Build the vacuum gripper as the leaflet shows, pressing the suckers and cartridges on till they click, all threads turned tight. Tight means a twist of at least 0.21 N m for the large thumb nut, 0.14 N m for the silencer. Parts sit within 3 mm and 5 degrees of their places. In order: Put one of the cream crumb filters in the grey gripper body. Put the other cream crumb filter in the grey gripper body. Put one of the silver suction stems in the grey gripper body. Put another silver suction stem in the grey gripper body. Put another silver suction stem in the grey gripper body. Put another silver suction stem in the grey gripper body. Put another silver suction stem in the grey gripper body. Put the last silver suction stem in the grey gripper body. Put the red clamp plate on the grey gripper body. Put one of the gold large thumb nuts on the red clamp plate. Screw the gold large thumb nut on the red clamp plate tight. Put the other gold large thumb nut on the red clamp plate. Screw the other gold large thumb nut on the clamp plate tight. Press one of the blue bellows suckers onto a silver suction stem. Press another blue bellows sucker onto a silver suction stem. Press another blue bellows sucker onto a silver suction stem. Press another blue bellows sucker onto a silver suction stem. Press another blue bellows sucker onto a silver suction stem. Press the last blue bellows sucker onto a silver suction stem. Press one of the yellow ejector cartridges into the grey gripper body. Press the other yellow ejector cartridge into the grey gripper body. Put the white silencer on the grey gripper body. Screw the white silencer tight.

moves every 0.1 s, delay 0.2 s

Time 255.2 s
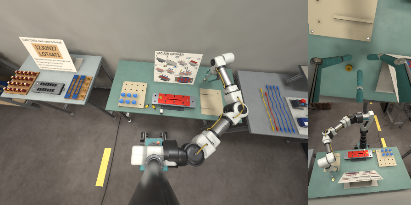C569 R629716395500600506412497547043t500472699i524514699m476514699e623653298

R510517526
R503509514
hold
hold
hold
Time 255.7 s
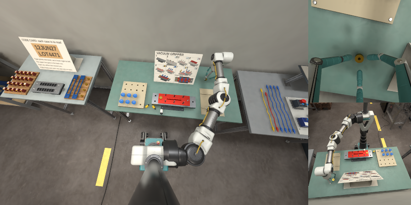C569 R638726409501600508409497541043t500472699i524514699m476514699e603655316

hold
hold
hold
R497503495
R497508494
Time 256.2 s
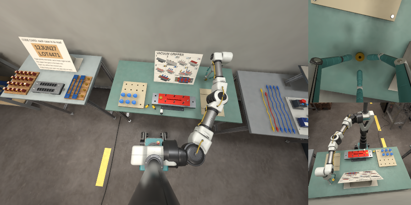C569 R638726410501600508409498541043t500472699i524514699m476514699e602655317

R497515493
R497518494
R498517496
R498513497
R498507497
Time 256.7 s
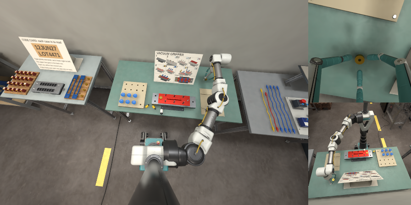C569 R638730409502600508409498541043t500472699i524514699m476514699e604657315

hold
hold
Rt500503500i498499500m502499500
Rt500508500i493496500m507496500
R497498496t500502500i498499500m502499500
